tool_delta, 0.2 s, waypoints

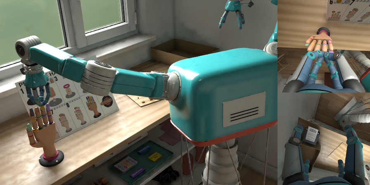R 468 469 1642, 0 100 0, -94 0 -35, 126, tips 0 -73 123, 72 0 123, 0 72 123, -72 0 123. L -398 537 1004, -1 100 -2, -1 2 100, 0, tips 0 5 122, 7 0 122, 0 -6 122, -7 0 122. Base. Camera 797, -3 46 89, 100 7 0

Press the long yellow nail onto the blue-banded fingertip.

R500500500 L500501502t499472474i462498456m499540452r540499452 B500500500
